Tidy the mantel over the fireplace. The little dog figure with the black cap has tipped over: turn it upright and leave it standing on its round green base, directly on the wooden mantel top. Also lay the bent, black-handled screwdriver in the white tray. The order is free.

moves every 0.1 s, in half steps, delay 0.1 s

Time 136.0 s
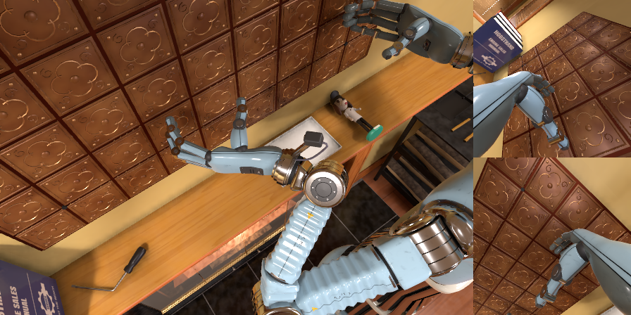C560 R554618386407499463463504593108t516523626i525655627m507655627r489656622l472656603e647640427 L476627347473490596596492526108t516477626i525345627m507345627r489344622l472344603e506687271

hold
R500494500 L500496500e497508512
R502484498e496490501 L502484498e495512540
R502470498e496478501 L502470500e495506558
R500458500e496464499 L502456502e496492565
R502448500e498458500 L502448502e495478567
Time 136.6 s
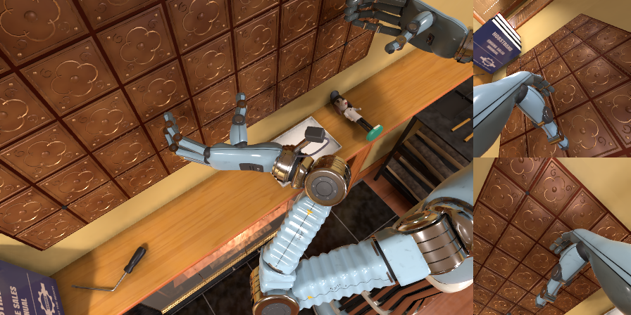C560 R554613386407499462462504593108t516523626i525655627m507655627r489656622l472656603e646637427 L476622347474490596596492526108t516477626i525345627m507345627r489344622l472344603e505688278

R502446500e498456498 L502446500e496472561
R500454500e500460500 L500452500e500472547
R500460500e500464500 L500460500e504474538
R500462500e500464500 L500462500e504476536
R502460500e498464500 L502460498e504472538
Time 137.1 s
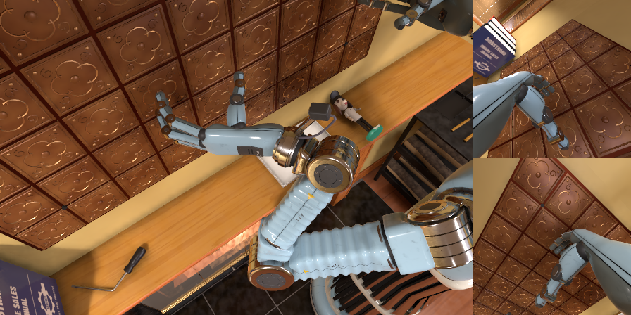C560 R554600386407499462462504593108t516523626i525655627m507655627r489656622l472656603e646625426 L476609347474490596596492526108t516477626i525345627m507345627r489344622l472344603e504681293

R502460500e498464500 L502458500e505470540
R502460500e498462500 L502458500e507472543
R500460500e498462502 L500462500e511474550
R500468500e498466502 L500468500e515480553
R500482500e500478502 L502480500e517490553
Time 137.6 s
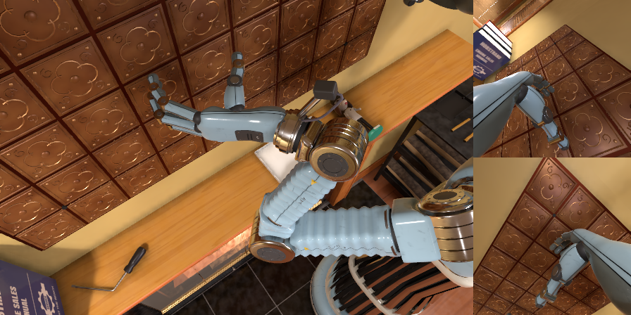C560 R554589386407499463463504593108t516523626i525655627m507655627r489656622l472656603e645615427 L476598347474490596596492526108t516477626i525345627m507345627r489344622l472344603e506673304

Re500492502 Le513500542
hold
hold
R500496498
L500498500
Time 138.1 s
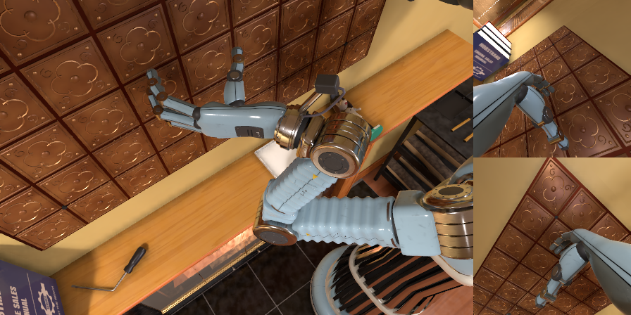C560 R554588386407499463463504593108t516523626i525655627m507655627r489656622l472656603e645613427 L476597347473490596596492526108t516477626i525345627m507345627r489344622l472344603e509672313

hold
R502500500 Lr500508502l500501501
Lr499536503l502522513
Li501500500r500573484l506564512
Lr501576459l508587480
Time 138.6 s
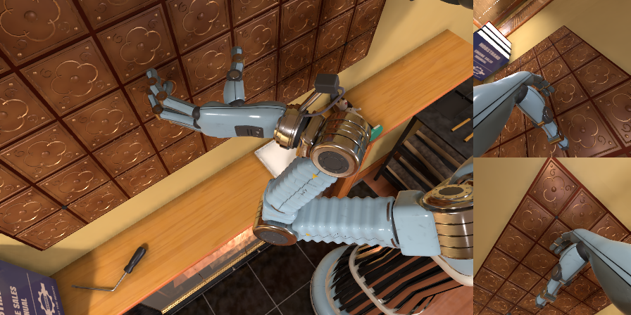C560 R554588386407499463463504593108t516523626i525655627m507655627r489656622l472656603e645612427 L476597347473490596596492526108t516477626i525345627m507345627r488371626l473360614e509672313

Lr501549450l504563450
Lr501517472l501525455
Lr501504489l501503475
Lt500501499r501500496l502501496
Lt500500499r501501497l501500497
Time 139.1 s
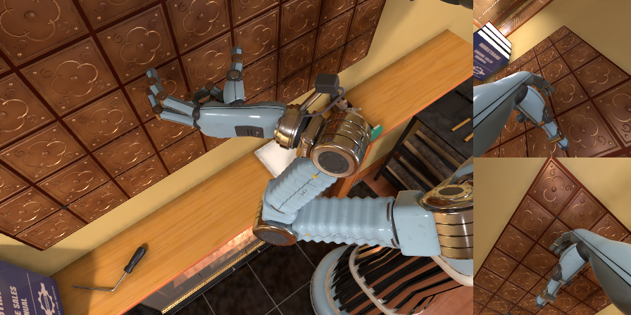C560 R554588386407499463463504593108t516523626i525655627m507655627r489656622l472656603e645612427 L476597347473490596596492526108t516477627i526345627m507345627r490437575l479439566e509672313

L500500498498500502500t500492501i500511500m500511500r500500497l501500497
L498500498491502502500t500491502i500512500m500512500
L497504497483502504500t500489500i500512500m500512500
L491508494474502506500t500487500i500512500m500512500
L488516491467504509500t500490500i500512500m500512500
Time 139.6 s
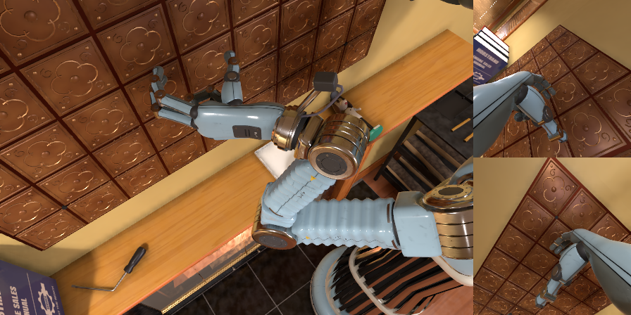C560 R554588386407499463463504593108t516523626i525655627m507655627r489656622l472656603e645612427 L476598347475498597597497525089t516465628i526359627m506359627r490437572l479439563e508672310

L482524488465504510500i500512500m500512500
L478534487465504510500i500512500m500512500
L475542482465502510500t500496498i500512500m500512500
L474548480465502510500t500493500i500505500m500505500
L472552479465502510500t500488500i500504500m500504500
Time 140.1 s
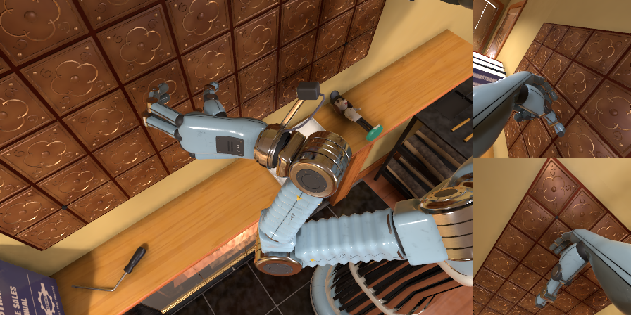C560 R554588386407499462462504593108t516523626i525655627m507655627r489656622l472656603e645612427 L470608343477528593597514520060t516456628i526379627m506379627r490437572l479439563e508675298

L470554479465500510500t500488500
L468556476465500510500t500492500i500501500m501500500
L470558477463500508500t500497500i500504500m500504500r500500499l501500499
L471560475463500508500t500497500i500501500m500501500r500499500l501500500
L471560475463502508500t500496500i500503500m500503500r500500499l501500499
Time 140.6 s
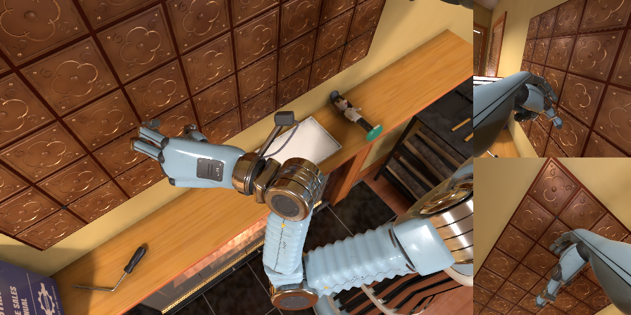C560 R554588386407499462462504593108t516523626i525655627m507655627r489656622l472656603e645612427 L462625336474556579595528512044t516444628i526383627m507382627r491437571l479439563e514683283

L471560473463502508500t500489499i499506499m500506499r500500496l501500497
L469560473465502508500t500500499i500499500m500500499r500500501l501501500
L469562474466502507500t500501499i500496500m500497500r500500502
L471562475464502506500t500503500
L473560473464502506500e523500452
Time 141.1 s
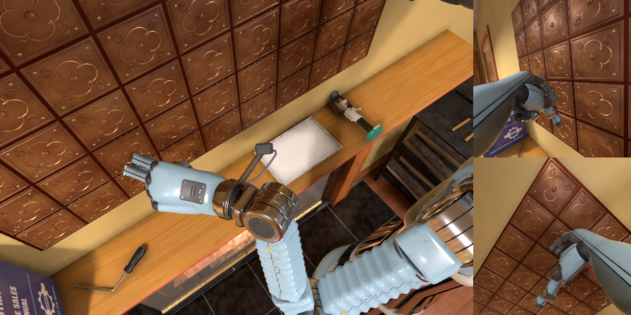C560 R554588386407499462462504593108t516523626i525655627m507655627r489656622l472656603e645612427 L453643328471577557593536498039t516439627i526383627m507383627r491437571l480440563e522687270

L471560473464502506500e523496454
L471558473464502506500
L471558473464504506500
L471560475464504506500
L471560475464504506500
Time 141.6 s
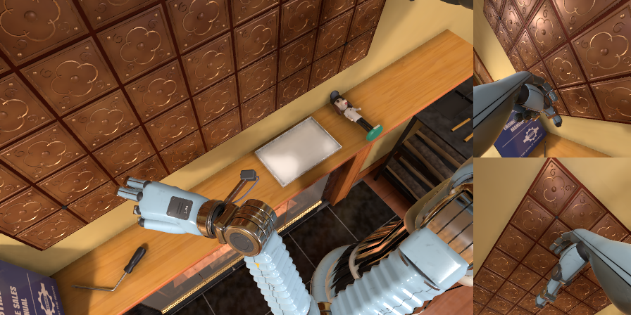C560 R554588386407499463463504593108t516523626i525655627m507655627r489656622l472656603e645612427 L445660319468590528591538482041t516440627i525382627m507382627r491437572l480440563e528687259

L471558475464506504500
L471556475464506504500
L471556475464506506500
L471558475464508506500
L468558476464508506500
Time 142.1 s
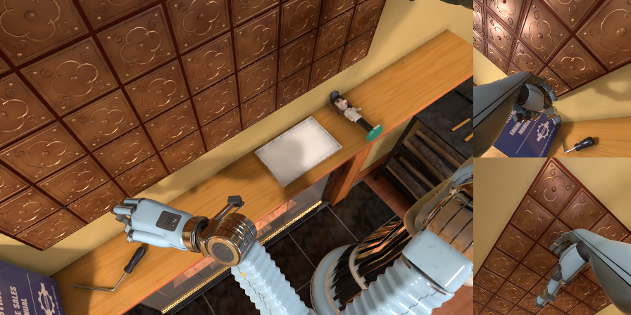C560 R554588386407499463463504593108t516523626i525655627m507655627r489656622l472656603e645612427 L436676311464593497587533464041t516440627i525382627m507382627r491437572l480440563e531684252

L468558476464508506500
L468558476466508505500
L468556476466510507500
L468558478466510507500
L470556481466510507500
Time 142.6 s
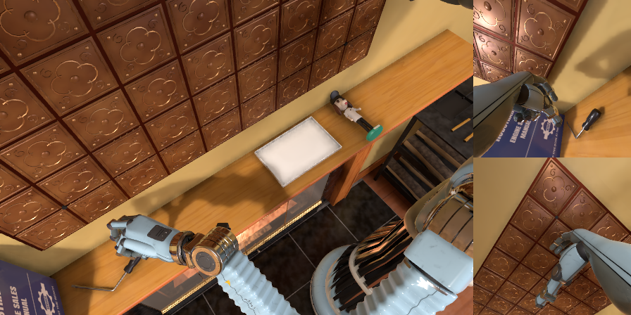C560 R554588386407499463463504593108t516523626i525655627m507655627r489656622l472656603e645612427 L427692302458586470582522447041t516440627i525382627m507382627r491437572l480440563e531680248

L471554485466510507500
L476548488472510506500
L485534494478508505500
L492520500487504503500
hold
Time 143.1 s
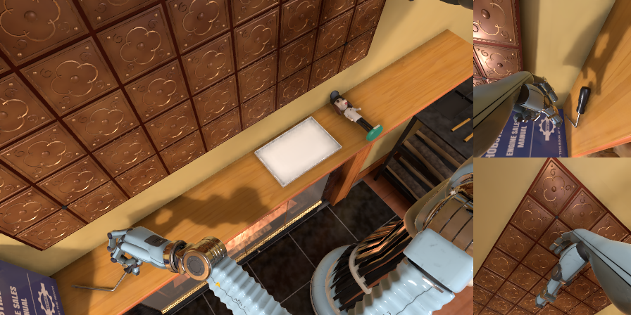C560 R554588386407499463463504593108t516523626i525655627m507655627r489656622l472656603e645612427 L420704298451573452577510437041t516440627i525382627m507382627r491437572l480440563e529678249

hold
L502498500500500500500
hold
L500508502
L496526507
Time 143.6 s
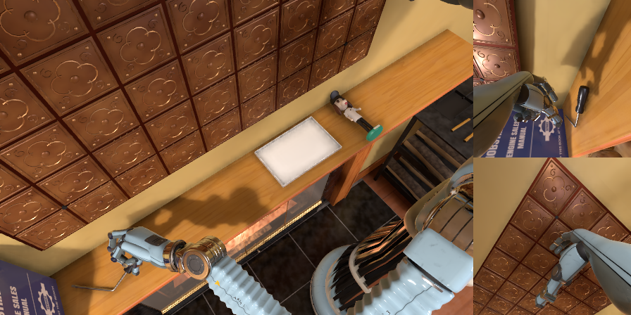C560 R554588386407499463463504593108t516523626i525655627m507655627r489656622l472656603e645612427 L420705298451572452577510437041t516440627i525382627m507382627r491437572l480440563e529678249

L493544511
L493556515
L492558517
L495544513
L496530507
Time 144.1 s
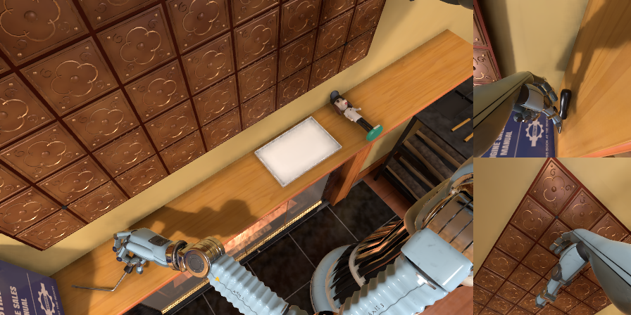C560 R554588386407499463463504593108t516523626i525655627m507655627r489656622l472656603e645612427 L417718302451573451577509437041t516440627i525382627m507382627r491437572l480440563e529684255

L499522506
L499516504
L500508502
hold
hold
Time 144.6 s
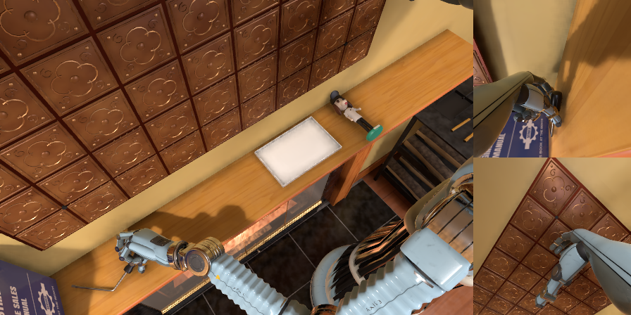C560 R554588386407499463463504593108t516523626i525655627m507655627r489656622l472656603e645612427 L417722303451572452577510437041t516440627i525382627m507382627r491437572l480440563e529687258

Lt500495499i500505500m500505500
hold
Lt500495499m500505500
Lt500495501i501505500m500505500
Lt500495500m500505500
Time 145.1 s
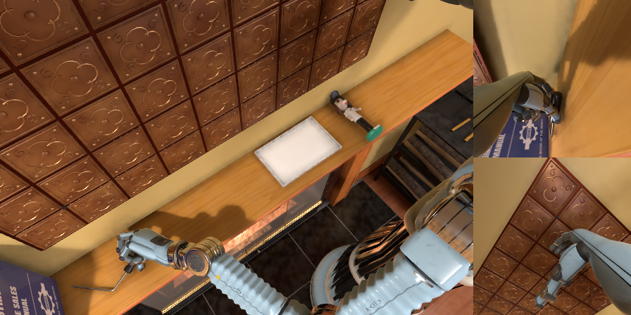C560 R554588386407499463463504593108t516523626i525655627m507655627r489656622l472656603e645612427 L417722303451572452577510437030t516433626i525386627m507387627r491437572l480440563e529687258

Lt500495499i500505500m500505500
Lt500496499i500505500m500505500
Li500505501m500505500
Li500505500m500505500
Li500505500m500505500
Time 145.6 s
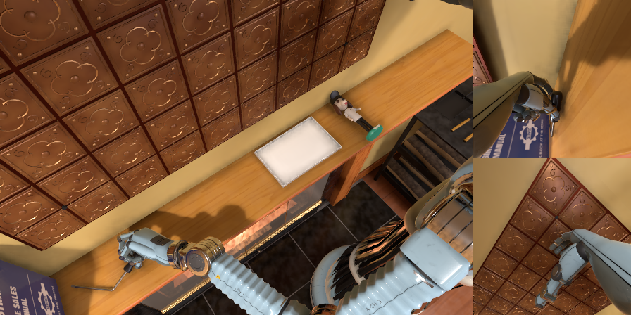C560 R554588386407499463463504593108t516523626i525655627m507655627r489656622l472656603e645612427 L417722303451572452577510437016t517427626i526391627m507396627r491437572l480440563e529687258

Lt499503502i500500501m500505500
Lt500503500i500501500m500501500
Lt500498499i500502500m500501499r499500498l500500498
Lt501493498i499504499m500501499r500501496l501500496
Lt500492498i499505499m500503499
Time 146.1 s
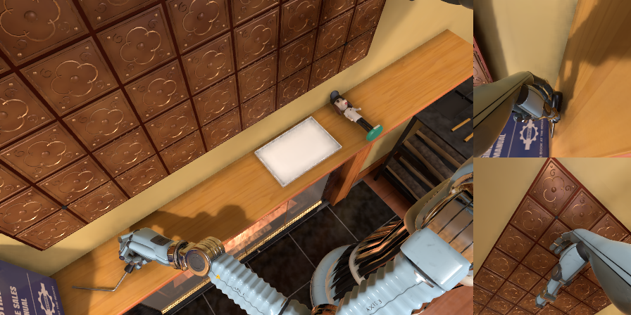C560 R554588386407499463463504593108t516523626i525655627m507655627r489656622l472656603e645612427 L417722303451572452577510437015t516428627i526393627m507399627r491438570l479440562e529687258

Lt500493499i499508499m500506499r500500496l501500496
Lt501492496m500507499r499500496l501500497
Li500506500r499500496l501500497
Lr500500496l500500497
L508496502498500498500r500500496l500500497
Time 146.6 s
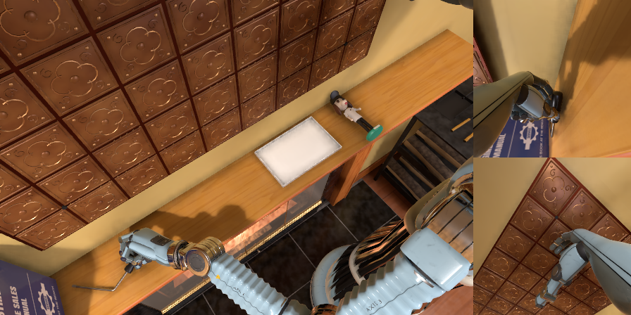C560 R554588386407499463463504593108t516523626i525655627m507655627r489656622l472656603e645612427 L417722303451572452577510437013t516427626i525395627m507399627r491439564l479439556e529687258

L521484507l500500497
L540470521497502495500t501493498i499504499m499505499r499499497l500499497
L562464541497504495500t501494498
L579468557497506495500t501493498m499505498r499498499l500499498e509500488
L588476563497506495500t501492497i499505499m500505498r500498499
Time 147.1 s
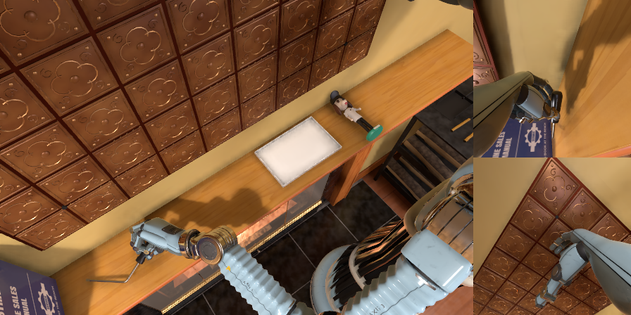C560 R554588386407499463463504593108t516523626i525655627m507655627r489656622l472656603e645612427 L427716309452573452576506435013t516427626i525395628m507400628r491438559l478438552e531687255

L587482567497506495500
L589488568497506493500r499498499
L589488568497506495500m499506498r499498499
L591492568499506496500
L591492568498506498500
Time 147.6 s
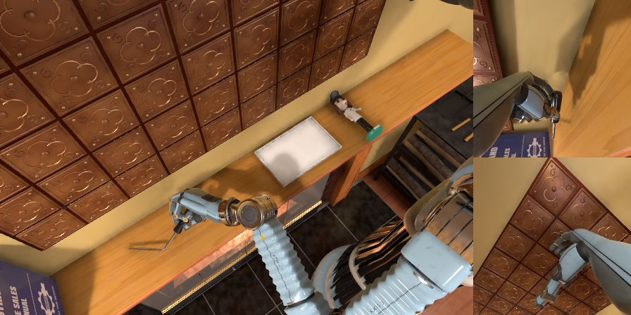C560 R554588386407499463463504593108t516523626i525655627m507655627r489656622l472656603e645612427 L451712328452574453572502430012t516426626i525395628m507400628r490436558l478438551e534691257

L592494566498506498500
L594496566500506498500
L594496566500506498500e509528543
L594496564500506498500e508526547
L594498564500506500500
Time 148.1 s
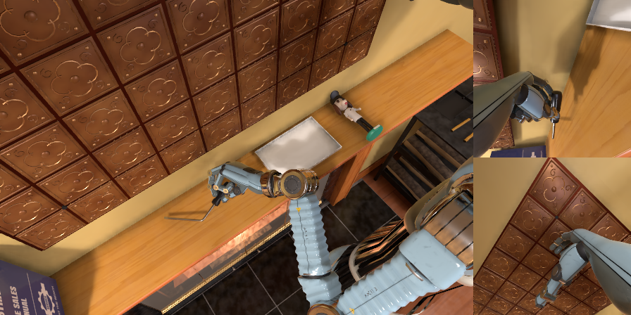C560 R554588386407499463463504593108t516523626i525655627m507655627r489656622l472656603e645612427 L476711346450574455568501426012t516426626i525395628m506400628r490435558l478438551e537699267

L594498563502508500500
L597498561502508500500
L597500559502506500500
L597500559502506502500
L598498557502506502500e529524564
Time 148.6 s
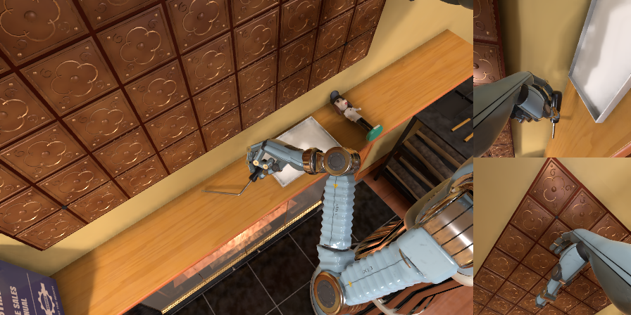C560 R554588386407499463463504593108t516523626i525655627m507655627r489656622l472656603e645612427 L502712362447574460563503422012t516426626i525395628m506400628r490435558l478438551e543707282

L598500555502506502500e533522563
L599502553502508502500e568530561
L601502552502508502500e590530555
L600502549502506502500
L596506546503506503500
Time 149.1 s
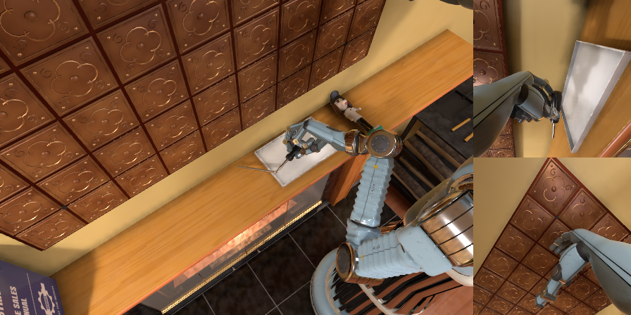C560 R554588386407499463463504593108t516523626i525655627m507655627r489656622l472656603e645612427 L528712377442573464558506419012t516426626i525395628m506400628r490435558l478438551e558715298

L582512537503506503500
L556516525502506502500
L532516513
L514510503
hold
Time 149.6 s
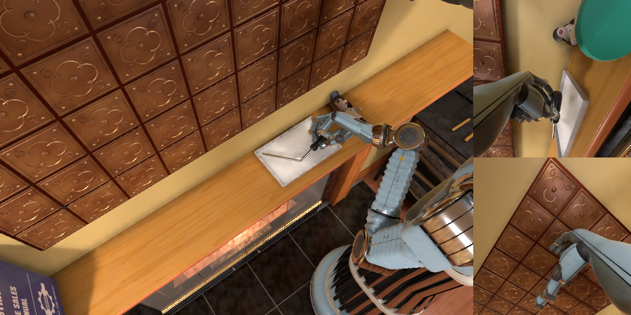C560 R554588386407499463463504593108t516523626i525655627m507655627r489656622l472656603e645612427 L545715385439572468555509417012t516426626i525395628m506400628r490435558l478438551e569716305

hold
hold
hold
L498508508
L495516513500498500500
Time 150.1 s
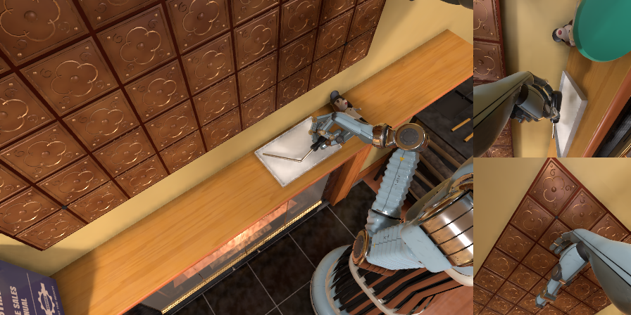C560 R554588386407499463463504593108t516523626i525655627m507655627r489656622l472656603e645612427 L544716385439573468554509417012t516426626i525395628m506400628r490435558l478438551e569716305

L495518511500496500500
L499518506
L502516502
L500512498
L500506498
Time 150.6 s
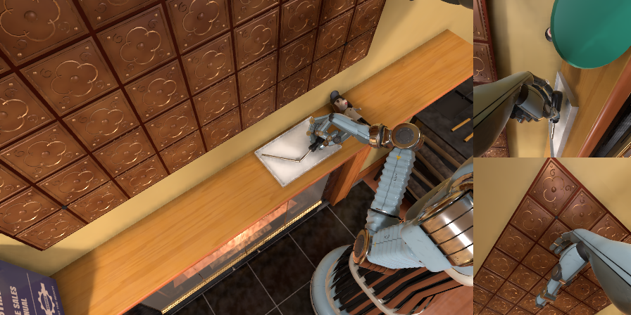C560 R554588386407499463463504593108t516523626i525655627m507655627r489656622l472656603e645612427 L544720387440572467556509418012t516427626i525395628m506400628r490435558l478438551e570716306

hold
L500500500
hold
Lt501495498i500505499m500504498
Lt500498500i500502500m500502500
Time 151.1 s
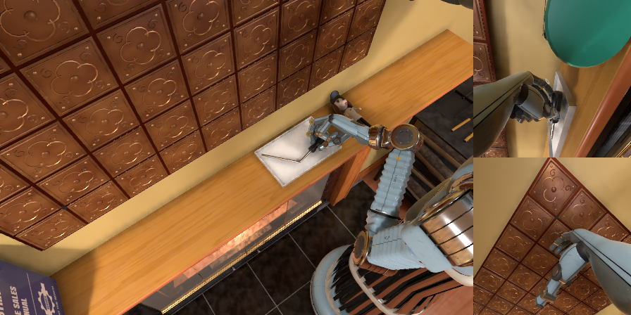C560 R554588386407499463463504593108t516523626i525655627m507655627r489656622l472656603e645612427 L544721387440572467556509418013t516427626i525395628m506400628r490435558l478438551e570716305

Lt500501500i500499500m500499500
Lt500503500i499496500m500496500
Lt500503502i500494500m500494500
Lt500509501i500491500m500488500r500501506l501501505
Li500496500m500491500r500501505l501501504
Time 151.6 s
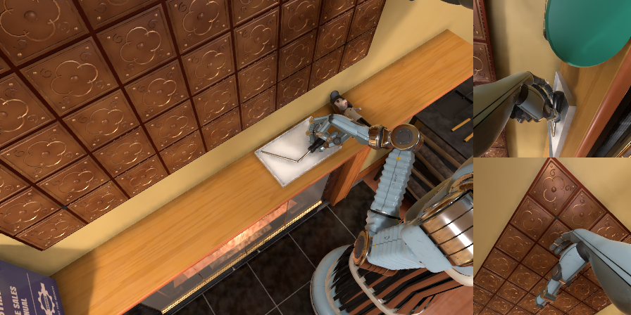C560 R554588386407499463463504593108t516523626i525655627m507655627r489656622l472656603e645612427 L544721387440573467556509418022t516431628i525390628m506395628r490435558l478438551e570716305

Lt500504500r500501509l501501507
Lt500498500r500500505l501500504
Lt500497498r500499504l501499504
Lr500500503l501500502
Lr500500503l501500502
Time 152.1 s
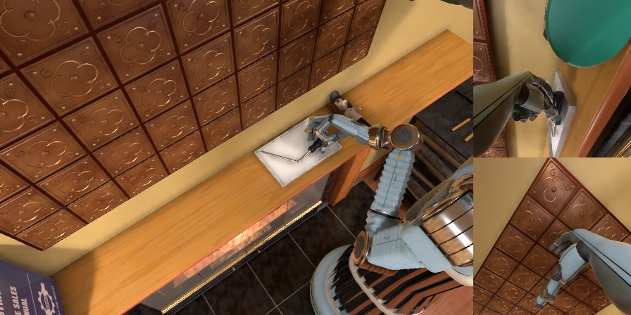C560 R554588386407499463463504593108t516523626i525655627m507655627r489656622l472656603e645612427 L544721387440573467556509418031t516435628i525387628m506387628r490436568l479439560e570716305

Ll501500502
Lr500500502
Ll501500501
hold
Ll501500501
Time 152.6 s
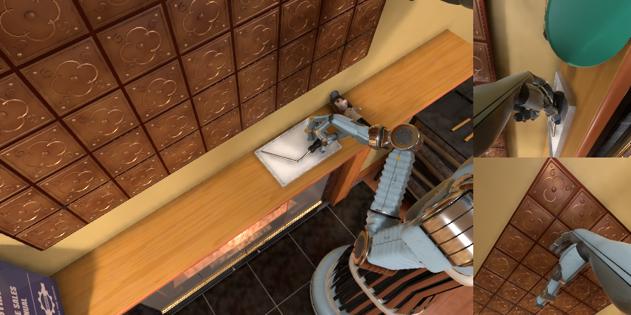C560 R554588386407499463463504593108t516523626i525655627m507655627r489656622l472656603e645612427 L544721387440573467556509418031t516435627i525387628m506387628r491437571l479439562e570716305

L500496498t500507501i500494500m501493500
L503480495t500514501i500487500m501486500
L506460491
L509442490498506498500t500507500i500494499e494496517
L508438492497512493500e489496520
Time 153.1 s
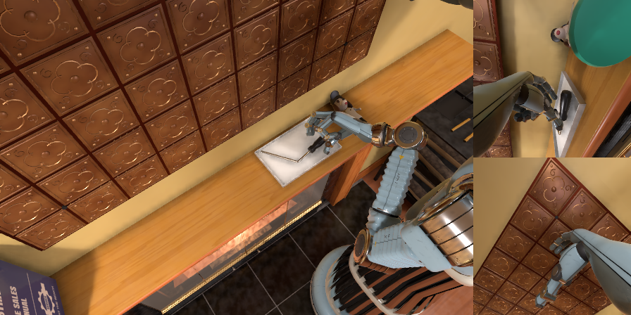C560 R554588386407499463463504593108t516523626i525655627m507655627r489656622l472656603e645612427 L545715386440573467555509417056t516447628i525375628m507374628r491437571l479439563e570716306

L504458501498520489500
L501484513499528487500
L503498523499532487500
L506504528501532488500
L509504531501534488500
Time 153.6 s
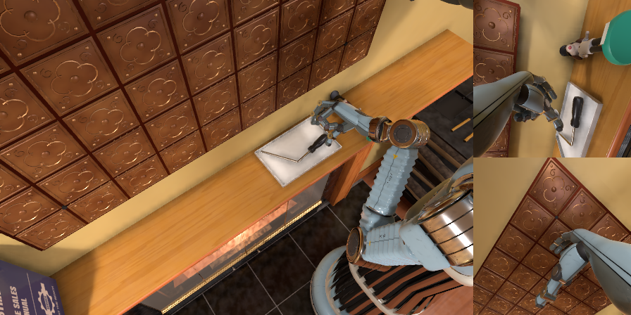C560 R554588386407499463463504593108t516523626i525655627m507655627r489656622l472656603e645612427 L546708390442579480535502406057t516448628i525374627m507373628r491437571l479439563e566716307

L511506531501534488500e454490496
L514504530499532487500e451488499
L516502528499532487500
L521498525499534485500
L524496520497532485500
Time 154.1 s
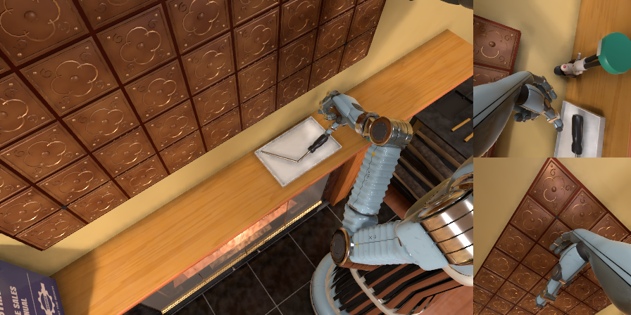C560 R554588386407499463463504593108t516523626i525655627m507655627r489656622l472656603e645612427 L550709399448585497504499400057t516448628i525374627m507373628r491437571l479439563e556713307

L525492516495532485500
L527490514495532485500
L528488511496530483500
L529486507494530482500e465482519
L532484505493530484500e462480522
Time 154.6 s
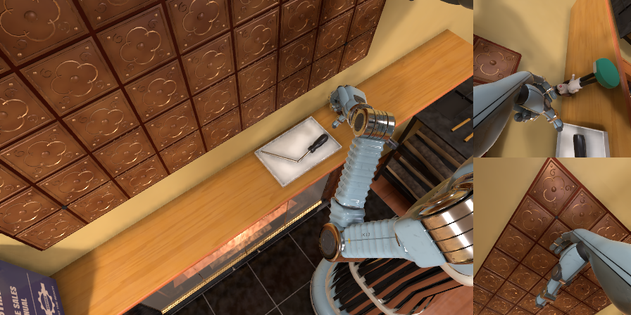C560 R554588386407499463463504593108t516523626i525655627m507655627r489656622l472656603e645612427 L559707403462592507474497403057t516448628i525374627m507373628r491437571l479439563e549710310

L532482503491530484500e474482525
L531482501492530482500
L533480499492530482500
L533480499490530481500
L531480499489528483500
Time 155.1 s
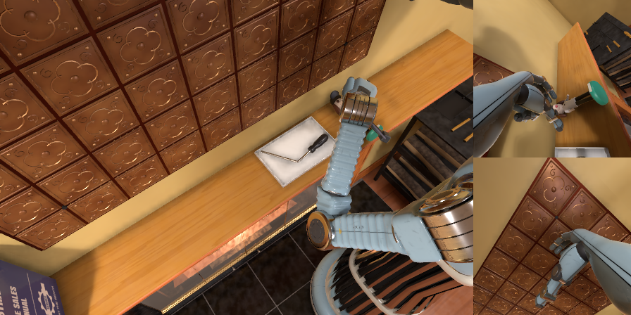C560 R554588386407499463463504593108t516523626i525655627m507655627r489656622l472656603e645612427 L568702404479597509447496415057t516448628i525374627m507373628r491437571l479439563e542705316

L529482498489528483500
L529484498490528481500
L527488500490528481500
L522494501491526484500
L514500501494520488500
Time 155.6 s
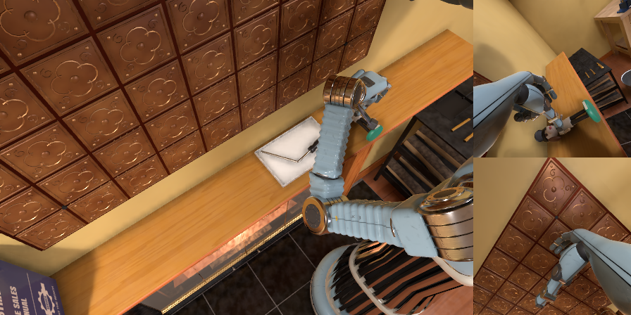C560 R554588386407499463463504593108t516523626i525655627m507655627r489656622l472656603e645612427 L577698403497600503426500433057t516448628i525374627m507373628r491437571l479439563e540701325

L508506502496512491500
L502506500497506495500
hold
hold
hold
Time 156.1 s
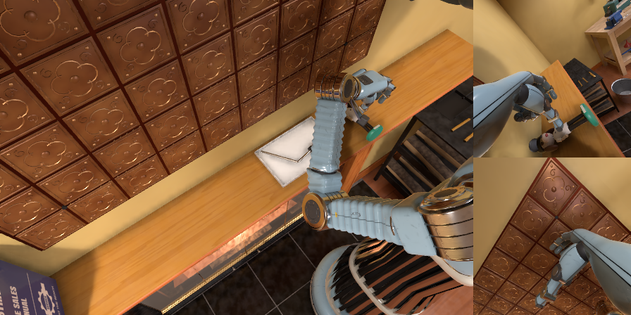C560 R554588386407499463463504593108t516523626i525655627m507655627r489656622l472656603e645612427 L578699404503600500420502440057t516448628i525374627m507373628r491437571l479439563e540700327

L500522502
L497544503e514518483
L492560506e518522475
L492566508
L494558507
